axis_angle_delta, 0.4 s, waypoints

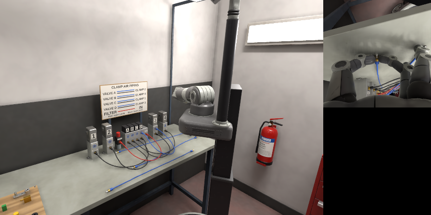R 221 -574 8, 17 36 -92, -69 71 14, 6, tips 0 -16 157, 30 105 171, 0 13 161, -30 95 176. Base. Camera -35 1106 720, 29 -92 -27, -95 -30 2

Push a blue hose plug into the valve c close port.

position: -0.2 -0.2 -0.3; rotation: -0.62 -0.69 0.38 1.4; gripper: 1.3; thumb: 0.0 -0.4 0.0; index: 0.0 -0.1 0.1; middle: 0.0 0.4 0.0; ring: 0.0 0.0 0.0
base: 0.0 0.0 0.0
